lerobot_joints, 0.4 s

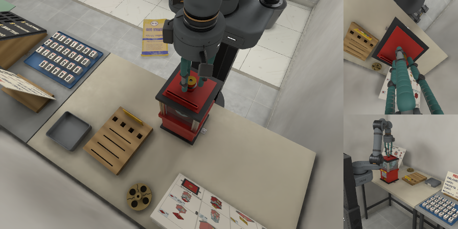R joints 38 -70 13 94 -25 86 108, 464 82 311, 0 0 -100, -98 18 0, 42. Torso joints 854. Base. Camera 755 191 754, -35 -21 -91, -50 86 -1
{"j1.pos": 38.1, "j2.pos": -70.4, "j3.pos": 13.2, "j4.pos": 94.3, "j5.pos": -24.8, "j6.pos": 86.0, "j7.pos": 107.9, "grip.pos": 33, "t1.pos": 854.2, "forward.pos": 0.0, "left.pos": 0.0, "turn_left.pos": 0.0}

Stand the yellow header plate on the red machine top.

{"j1.pos": 36.8, "j2.pos": -65.0, "j3.pos": 11.5, "j4.pos": 88.0, "j5.pos": -28.9, "j6.pos": 96.3, "j7.pos": 99.6, "grip.pos": 20, "t1.pos": 854.2, "forward.pos": 0.0, "left.pos": 0.0, "turn_left.pos": 0.0}
